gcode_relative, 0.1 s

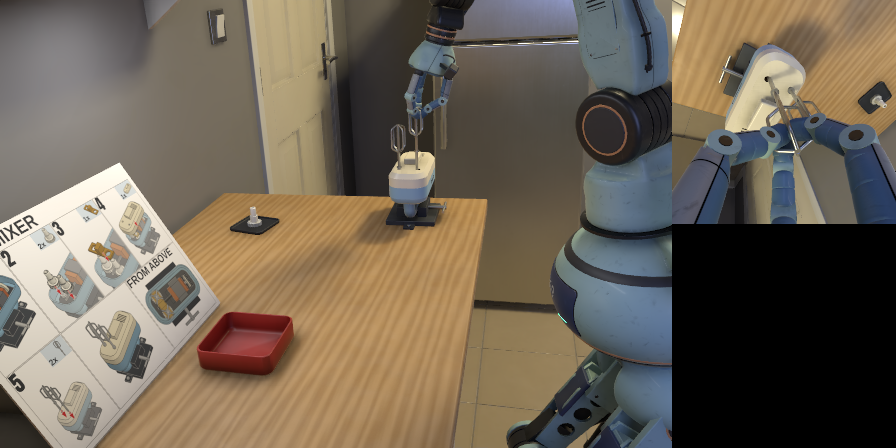R 286 -318 252, 27 -6 -96, 95 -17 28, 0, tips 0 -2 143, 10 4 142, -6 2 145. Base. Camera 328 1018 550, 10 -92 -37, -99 -8 -7

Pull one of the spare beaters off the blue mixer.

G91 G1 X1.6 Y8.0 Z8.1 A0.5 B0.9 C-1.0 S3.5
